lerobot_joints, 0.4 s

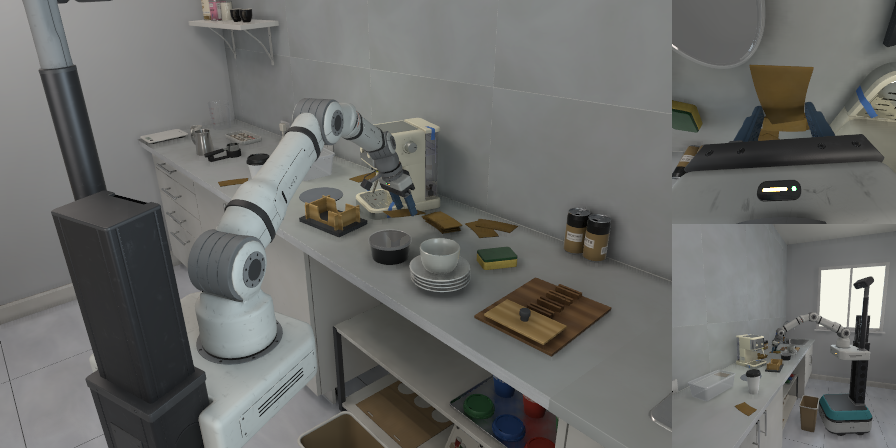R joints -7 59 61 -18 45 43, 825 41 99, 30 -19 -94, 43 90 -4, 60. Torso joints 520. Base. Camera -544 -682 758, 74 53 -41, 56 -83 -6
{"j1.pos": -6.8, "j2.pos": 59.4, "j3.pos": 60.8, "j4.pos": -18.4, "j5.pos": 45.0, "j6.pos": 43.2, "grip.pos": 54, "t1.pos": 519.9, "forward.pos": 0.0, "left.pos": 0.0, "turn_left.pos": 0.0}

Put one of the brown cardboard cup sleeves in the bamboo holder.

{"j1.pos": -7.1, "j2.pos": 56.2, "j3.pos": 67.0, "j4.pos": -11.9, "j5.pos": 36.7, "j6.pos": 22.2, "grip.pos": 52, "t1.pos": 519.9, "forward.pos": 0.0, "left.pos": 0.0, "turn_left.pos": 0.0}
